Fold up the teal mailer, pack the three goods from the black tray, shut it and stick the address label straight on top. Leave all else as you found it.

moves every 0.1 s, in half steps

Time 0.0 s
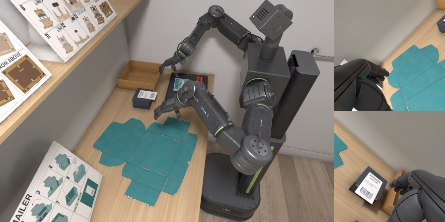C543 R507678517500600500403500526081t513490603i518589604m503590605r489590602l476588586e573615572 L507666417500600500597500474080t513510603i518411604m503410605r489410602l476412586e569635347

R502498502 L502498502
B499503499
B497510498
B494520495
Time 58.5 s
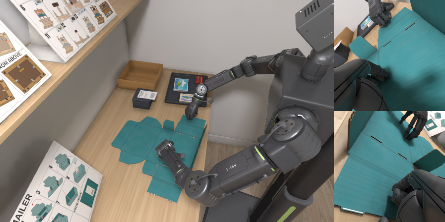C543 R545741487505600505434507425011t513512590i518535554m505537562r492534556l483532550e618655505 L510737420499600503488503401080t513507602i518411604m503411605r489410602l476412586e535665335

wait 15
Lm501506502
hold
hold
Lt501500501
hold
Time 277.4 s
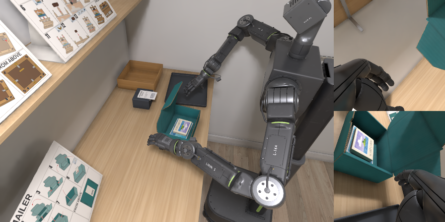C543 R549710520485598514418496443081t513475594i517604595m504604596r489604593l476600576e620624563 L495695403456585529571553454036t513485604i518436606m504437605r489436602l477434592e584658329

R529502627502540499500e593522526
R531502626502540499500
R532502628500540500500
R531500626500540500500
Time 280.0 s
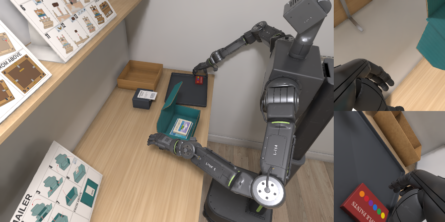C543 R566726587500598521401496515081t513487602i517585606m504586605r490587602l477586587e645634566 L495695403456585529571553454036t513485604i518436606m504437605r489436602l477434592e584658329

R502522499i500498500m499497500r500497500
R501522497
R501532497
R502542499t500505501i501505498
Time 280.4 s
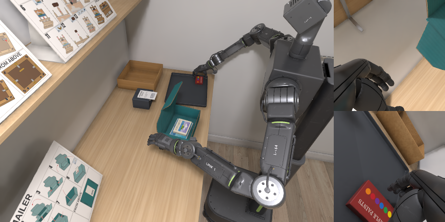C543 R566731587499598521401496515077t513493604i517580607m503584605r490584602l477584588e643637566 L495695403456585529571553454036t513485604i518436606m504437605r489436602l477434592e584658329

R502540499t500509502i500503499m500498500
R502530499t500502500i501505498m501500500
R502520499
R502512499m500501500
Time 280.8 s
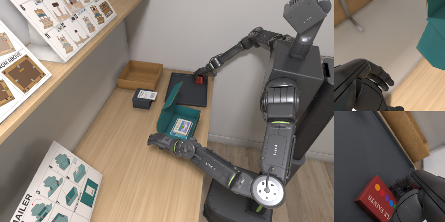C543 R566736587500598521401496515074t513496604i518581607m504583605r490584602l477584588e642642565 L495695403456585529571553454036t513485604i518436606m504437605r489436602l477434592e584658329

hold
Rt500499500
Rt500498500
hold
Rt501498500
hold
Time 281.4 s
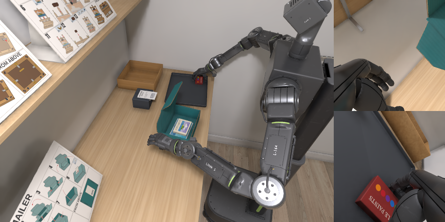C543 R566736587500598521401497515075t512495604i518582606m503584605r490584602l477584588e641642565 L495695403456585529571553454036t513485604i518436606m504437605r489436602l477434592e584658329

Rt501505500i500501499m500495500r500495500l500496502
Ri500501499
Rt501506500i500501499m500495500r500495500l500496502
Rt501507501i500502499m500495500r500495500l500496502
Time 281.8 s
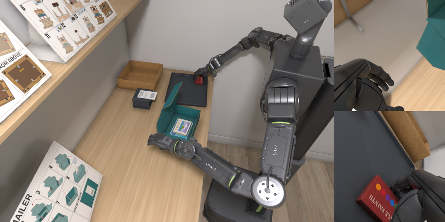C543 R566736587500598521401497515070t512497604i518580607m503579605r490579602l477580590e641642565 L495695403456585529571553454036t513485604i518436606m504437605r489436602l477434592e584658329

Rt501508501i500502499m500495500r500495500l500496502
Ri500504499m500495500r500495500l500496502
Ri500507498m500495500r500495500l500495501
Rm500495500r500495500l500495500
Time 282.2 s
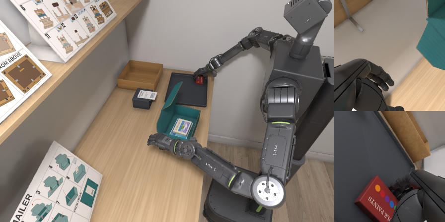C543 R566736587500598521401497515068t511498604i518583606m503573605r490573602l477574592e641642565 L495695403456585529571553454036t513485604i518436606m504437605r489436602l477434592e584658329

Rm500495500r500495500l500495500
Rm500495500r500495500l500495500
Rm500495500r500495500l500495500
Rm500495500r500495500l500495500
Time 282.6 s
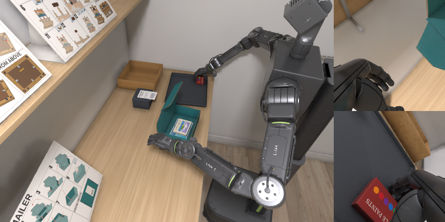C543 R566736587500598521401497515066t511498604i518585606m503567605r490567602l477567592e641642565 L495695403456585529571553454036t513485604i518436606m504437605r489436602l477434592e584658329

Rt501502500m500495500r500495500l500495500
Rm500495500r500495500l500495500
Rm500495500r500495500l500495500
Rm500497500r500495500l500495500
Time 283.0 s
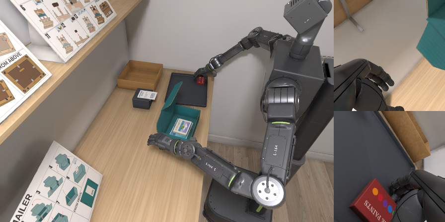C543 R566736587500598521401497515064t511497604i518585606m503562606r490562602l477561592e641642565 L495695403456585529571553454036t513485604i518436606m504437605r489436602l477434592e584658329

Rt502516501i500496501m500498499r500508500l500510500
Rt502529499i500489502m500495498l500511500
Rt503540495i500484502m500492497
Rt503536496m501489497
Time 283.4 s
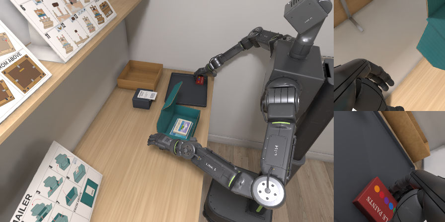C543 R566736587500598521401497515052t511506605i517572608m503568606r490570602l477571592e641642565 L495695403456585529571553454036t513485604i518436606m504437605r489436602l477434592e584658329

R500504500t503532495i500495500m501480494r500496499l500499500
Rm501478494l500498500
Rt503531494
Rt503532494r500496500
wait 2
R503498501
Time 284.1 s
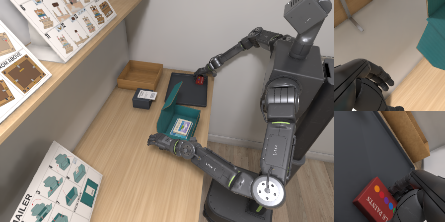C543 R566736587500598521401497515051t511506605i517571608m503567606r489567602l477569592e641642565 L495695403456585529571553454036t513485604i518436606m504437605r489436602l477434592e584658329

R503492501
R502476499
R502458499m501479493r500499500
R502436499
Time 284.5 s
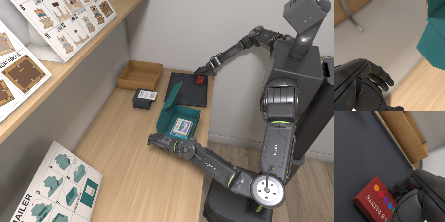C543 R566733587500598521401497515051t514506605i517571608m503567606r489566602l477569592e643640565 L494695403456585529571553454036t513485604i518436606m504437605r489436602l477434592e584658329

R501418497
R498404486500496500500t499532494
R494400466500490500500
R485418433500480500500
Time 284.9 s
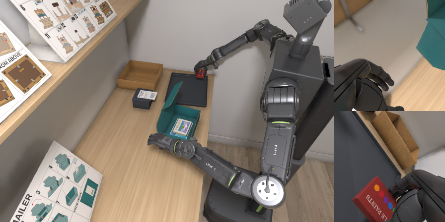C543 R565718585499598521401496513051t513506605i517571608m503567606r489567602l477569592e648631567 L495695403456585529571553454036t513485604i518436606m504437605r489436602l477434592e584658329

R479444403500470500500
R472470382500462500500t498532494
R468484372497458499500
R469492370497458499500
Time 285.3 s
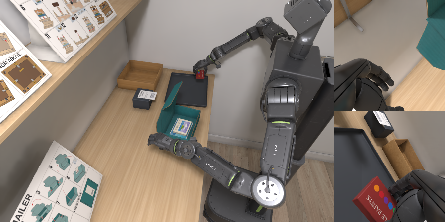C543 R561711568495598521400496493051t512506605i517571608m503567606r489567602l477569592e649628567 L495695403456585529571553454036t513485604i518436606m504437605r489436602l477434592e584658329

R469496370498458501500
R471498369498458501500e445502497
R472500371500458500500
R472500371500458500500t498532494r501497500
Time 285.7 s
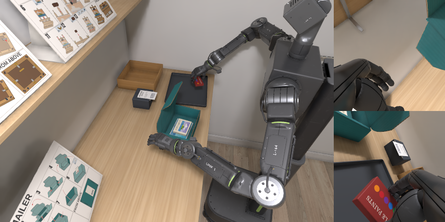C543 R555710545490598519405496469051t512506605i517571608m503567606r489567602l477569592e641629567 L495695403456585529571553454036t513485604i518436606m504437605r489436602l477434592e584658329

R474498370500460500500
R474498370498460501500
R476498371498460501500
R476498371498458501500e411500474
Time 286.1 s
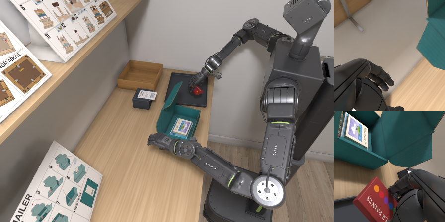C543 R550710523486598516415496447051t511506605i517571608m503567606r490567602l477569592e629630565 L495695403456585529571553454036t513485604i518436606m504437605r489436602l477434592e584658328

R478500370500458500500e407496470
R476500371500458500500
R475502372500460500500
R473502373498460501500
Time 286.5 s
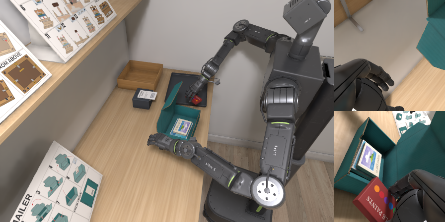C543 R545711501483598512431497428051t511506605i517571608m503567606r490567602l477569592e612630559 L494695403456585529571553454036t513485604i518436606m504437605r489436602l477434592e584658328

R469504374498460501500
R465504376498458501500
R463506377498458501500
R463506377500460500500e387454385
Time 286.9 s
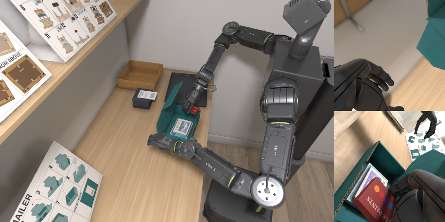C543 R538712479481598507451496413051t511506605i517571608m503567606r490567602l477569592e594628546 L494695403456585529571553454036t513485604i518436606m504437605r489436602l477434592e584658328

R464506383500462500500e397446372
R475502419500474500500e427458398
R487498460499486503500e463478444
R500498489e490490482
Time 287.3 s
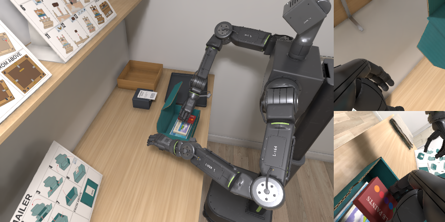C543 R533713463480598504466497406051t511506605i517571608m503567606r490567602l477569592e580621530 L494695402456585529571553454036t513485604i518436606m504437605r489436602l477434592e584658329

Ri501499500r500497500e498496496
hold
hold
hold
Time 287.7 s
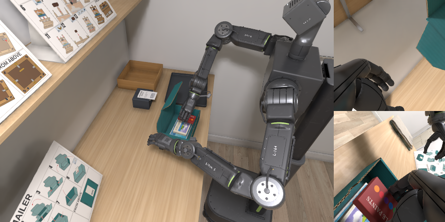C543 R533713463479598503467496406051t511506605i518571608m503567606r490567602l477569592e580621529 L494695403456585529571553454036t513485604i518436606m504437605r489436602l477434592e584658328

R494526502
R485552506
R480572508
R478574509
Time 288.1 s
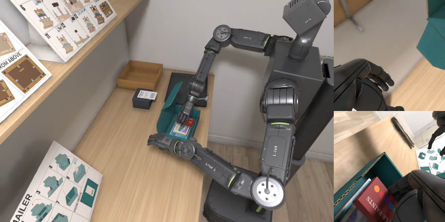C543 R531720464480598503467496406051t511506605i518571608m503567606r490567602l477569592e578624525 L495695403456585529571553454036t513485604i518436606m504437605r489436602l477434592e584658328

R486560508
R495542504
R501524502
R503514501
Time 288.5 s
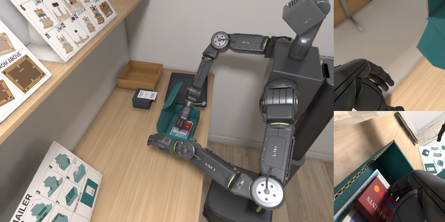C543 R529729465480598503467496406051t511506605i518571608m503567606r490567602l477569592e576630521 L494695403456585529571553454036t513485604i518436606m504437605r489436602l477434592e584658328

hold
hold
R503502501
hold
hold
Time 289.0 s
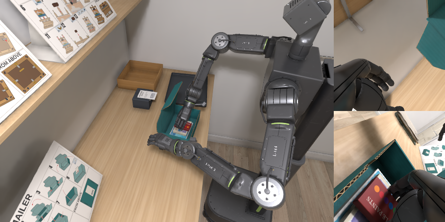C543 R529729465479598503467496406051t511506605i518571608m503567606r490567602l477569592e576631521 L495695403456585529571553454036t513485604i518436606m504437605r489436602l477434592e584658328

Rt499516499i500499500m501489498r500499500 Lt500503500i500497500m500496500r500496500l500497500
Rt500499500i500501500m500499500r500499500
Rm500501500r500501500l500501500 Lr500497500
Rt500499500i500502500m500501500r500502500l500502500
Rt500499500i500503500m500502500r500503500l500503500
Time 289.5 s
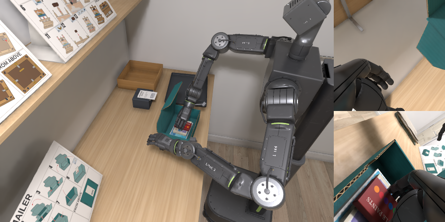C543 R529729465479598503467496406055t511503605i518572608m503569607r490569602l477571592e576631521 L495695403456585529571553454042t513488604i518433606m504433605r489433602l477431592e584658328

Rt500497500i500505499m500503499r500504500
Rt501492500i500515496m500510499r500510500l500507499
Rt502492500i500523493m500512499r500511500l500507498
R503502503t503492499i500522492m500509499l500506498
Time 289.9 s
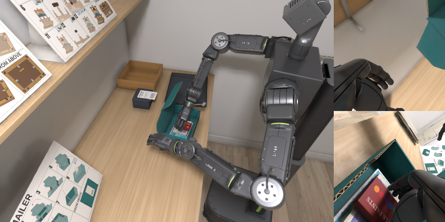C543 R528729465479598503467496406073t511497605i517586605m503579606r490579602l477578591e576631521 L494695403456585529571553454042t513488604i518433606m504433605r489433602l477431592e584658328

Rt503497499i500507497l500504498
Rt502501500i500496501
hold
Ri500496500
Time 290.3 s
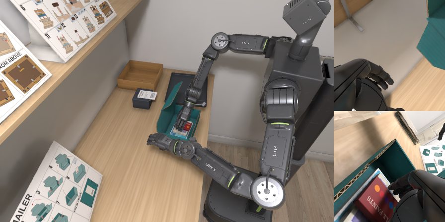C543 R529730465479598504467496406073t511496604i517582606m503581605r490581602l478579590e576631521 L494695403456585529571553454042t513488604i518433606m504433605r489433602l477431592e584658328

hold
Rl499503499
hold
R503494501
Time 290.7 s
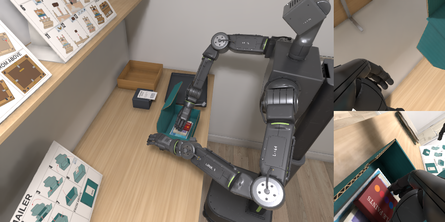C543 R529730465479598504467496406072t511496604i517579607m503581605r490581602l477581589e576631521 L494695403456585529571553454042t513488604i518433606m504433605r489433602l477431592e584658328

R504484500
R503458501t501504501i501506499m500499500
R503428501t500511501i500502499m500497500
R512420497t500500499i501506498m501500500
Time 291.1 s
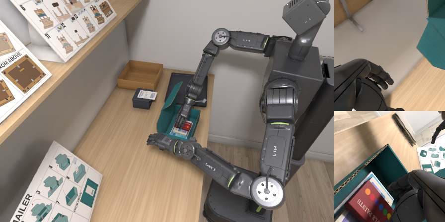C543 R528722465479598503467496406065t513502605i517580607m503580605r490581602l477582589e577626523 L494695403456585529571553454042t513488604i518433606m504433605r489433602l477431592e584658328

R530436489t500497499i500501499m500501500e518470538
R552448500498502496500t500494499i500503498e542510575
R570446527494508496500i500502499e568526606
R574446553491516493500i500503498e585522614
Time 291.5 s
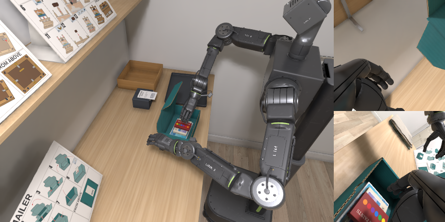C543 R537712466481598503464495407070t513498604i517579607m503581605r490581602l477582589e583624534 L494695403456585529571553454042t513488604i518433606m504433605r489433602l477431592e584658329

R565456566484528492500i500503498e587520600
R550470568481534491500t500503501i500507498m500499500
R536480565478538488500t500510501i500503499m500497500
R529486564478540488500t500499500i501503498m501500500
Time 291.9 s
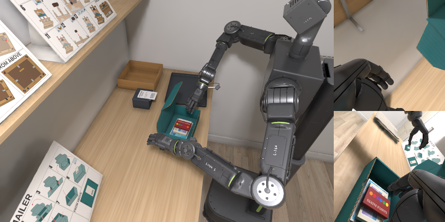C543 R545706478486599495446488417065t513503605i517580607m503580605r490581602l477582589e599628551 L495695403456585529571553454042t513488604i518433606m504433605r489433602l477431592e584658328

R525488561477540486500t500497500i501501499m500501500
R524490562479540487500i500503498
R524490562478540488500
R519490561478540488500i500504498
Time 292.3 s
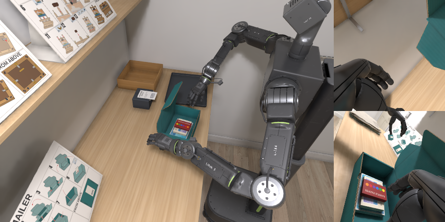C543 R549705488491598484427483434070t512497605i517579607m503581605r490581602l477582589e613632559 L494695403456585529571553454042t513488604i518433606m504433605r489433602l477431592e584658328

R519492561478540488500
R515494561478540488500t500507501m500498500 L503500501505498496500
R514494559476540489500t501518501i500498500m500495500 L502502504512494488500
R512496560476540489500t501528499i500492501m500492500 L502504506518490482500
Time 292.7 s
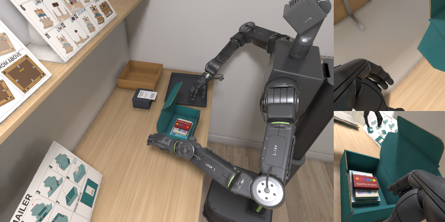C543 R551703498493596472412481456058t513508606i517577608m503578605r490581602l477582589e625634563 L495695403459585532574552457042t513488604i518433606m504433605r489433602l477431592e584658329

R508496562476540490500t501524498 L503504507523488477500
R507496562475540491500t499485498i500507497m500504500 L505504507525488477500
R504496561475540493500 L503504507525488477500
R501498560475540493500 L502506506525488477500
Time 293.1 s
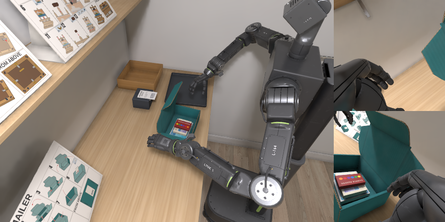C543 R552703508490591460404481481064t512503605i517579606m503580605r490581602l477582589e635636565 L495696405468585541584546470042t513488604i518433606m504433605r489433602l477431592e583659329

R499500559475540493500t500490499 L503506507525488477500
R497500560474538494500 L505506507525488477500
R493500557474538494500 L505506507525488477500
R491500556474540496500 L502506506525488477500
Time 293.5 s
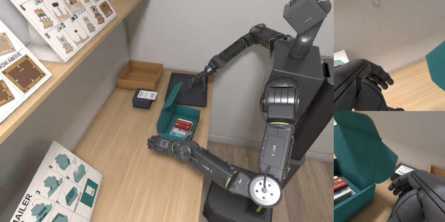C543 R551702518483585450401484507071t512497604i517581605m503581605r490581602l477582589e642637566 L496697406477582552591537482042t513488604i518433606m504433605r489433602l477431592e583660330

R489500550474540496500 L502506506525488477500
R487500547473540498500 L503506507523488477500
R484500539473540498500 L505506507523488477500
R483500531474540500500 L505506507525488477500
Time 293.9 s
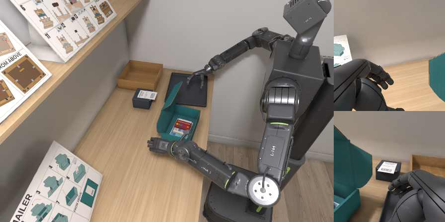C543 R548702525472576442406489532071t512497604i517581605m503581605r490581602l477582589e647642565 L496699408484577562597525493042t513488604i518433606m504433605r489433602l477431592e583662331

R480498524476540499500 L504506505525488477500
R476498515477542501500 L502508506525486477500
R471496508477542503500 L503508507525486477500
R468496502477544503500 L503508507525488477500
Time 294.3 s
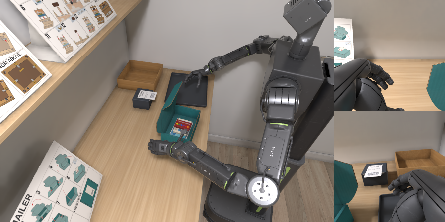C543 R543702527457568440416495555071t512497604i517581605m503581605r490581602l477582589e650652562 L497700410489569572599511504042t513488604i518433606m504433605r489433602l477431592e583664332

R469496498478544505500 L505508507525488477500
R475496497482536503500 L504506505520490481500
R486498497
R495498498496510502500
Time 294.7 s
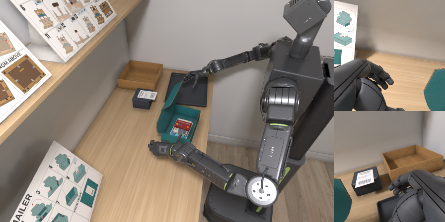C543 R538701527446562443428500569071t512497604i517581605m503581605r490581602l477582589e650662557 L497701411492562578600500510042t513488604i518433606m504433605r489433602l477431592e583665333

hold
hold
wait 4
Rt500498500i500502500m500502500r500501500
Rt500495500i500505500m500505500r500503500l500502499
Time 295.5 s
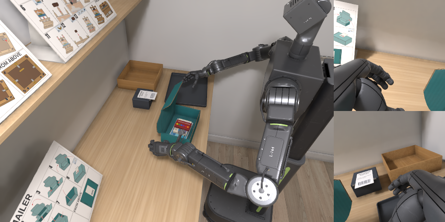C543 R538701527445562444429500570072t512497604i517582605m503581605r490581602l477582589e650663556 L497701411492562578600500510042t513488604i518433606m504433605r489433602l477431592e583665333

Rt500493499m500507500r500506500l500504498
Rt500494499i500505499m500507500r500507500l500505497
Rr500506500l499505497
hold
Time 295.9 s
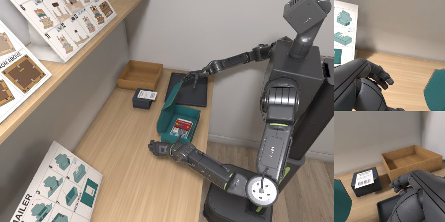C543 R538701527445562444429500570081t512490603i517588604m503589605r490589602l477585587e650663556 L497701411492562578600500510042t513488604i518433606m504433605r489433602l477431592e583665333

hold
hold
R502496499e496492502 L502494499
R502484499e496480502 L502484499e497480499
R502466499e496464502 L502466499e497464499
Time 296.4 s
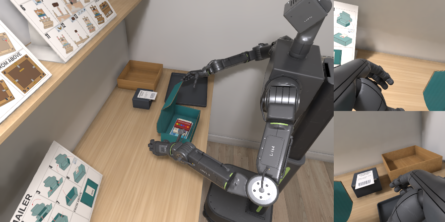C543 R538700527445562444429500570081t512489603i517589604m503589605r490590602l477585587e650662556 L497699411492562578600500510042t513488604i518433606m504433605r489433602l477431592e583664333

R503450501e499452503 L502450499e497452499
R503436501e500444504 L502436499e498444496
R503438501e499444503 L503438501e499446498
R502442499e498446501 L503442501e500446500
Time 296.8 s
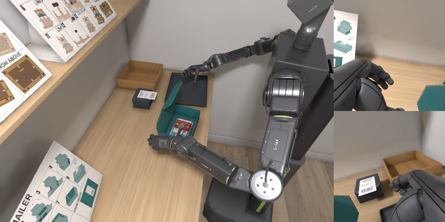C543 R538690527445562444429500570081t512489603i517589604m503589605r490590602l477585587e650653557 L497689411492562578600500510042t513488604i518433606m504433605r489433602l477431592e583655333

R502444499e498446501 L503444501e500446500
R502444499e498446501 L502444499e500446500
R502446499e498448501 L502446499e500448500
R502454499e499452498 L502454499e501452502
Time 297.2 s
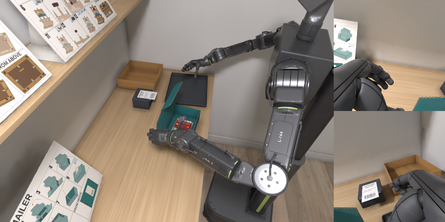C543 R538680527445562444429500570081t512489603i517589604m503589605r490590602l477585587e650643557 L497680411492562578600500510042t513488604i518433606m504433605r489433602l477431592e583646333

R502470499e498464496 L502470499e500462504
hold
hold
hold
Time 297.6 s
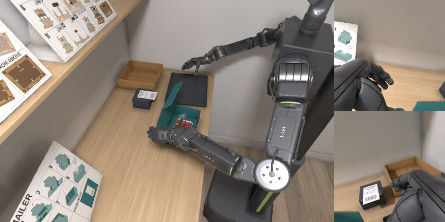C543 R538678527445562444429500570081t512489603i517589604m503589605r490590602l477585587e650639556 L497678411492562578600500510042t513488604i518433606m504433605r489433602l477431592e583641333

R498502496i500499501m500499500l500501500 L503502503
R482518477t500506501i500489501m500494500r500494500l500494503 L502520525500498500500
R464538455500502500500t500511501i500484501m500488500r500488500l500489504 L499544550502496499500
R449556441t500512501m500488500l500491504 L497558571
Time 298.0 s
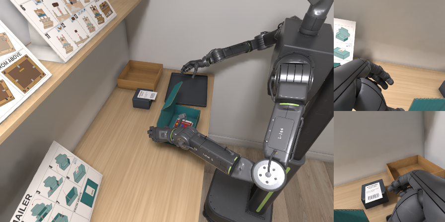C543 R534682523445562444429500570069t512497604i517576605m503581605r490582603l477578591e647643554 L497682416491561578599500511042t513488604i518433606m504433605r489433602l477431592e583646337

R447560440t500513500i500490500m500488500r500489500l500491502 L495560576
R463542457t500512500m500488500r500489500l500493501 L495542556
R484520476t500505500i500495500m500495500r500490500 L500520530
Rt500505500m500495500r500496500
